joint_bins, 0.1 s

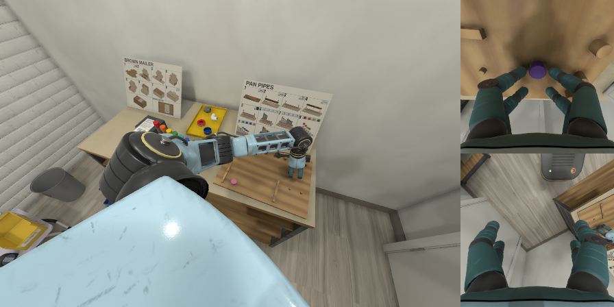R joints -12 123 35 120 128 -90 -46, 365 -263 406, 0 0 -100, 0 100 0, 112, tips 19 -66 131, 19 66 131, -19 66 131, -19 -66 131. L joints 40 24 -44 69 -130 76 59, 567 161 30, 14 -21 -97, 84 55 0, 33, tips 18 25 131, 19 -24 131, -19 -23 131, -19 23 131. Torso joints 726. Base. Head 52 53. Camera 99 58 658, 37 48 -80, 79 -61 0

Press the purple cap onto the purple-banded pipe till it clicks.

128 128 128 128 128 128 128 255 128 128 128 128 128 128 128 128 128 128 128 128 128 128 128 128 128 128 128 75 128 128 128 128 128 128 128 128 128 128 128 128 128 128 128 128 128 128
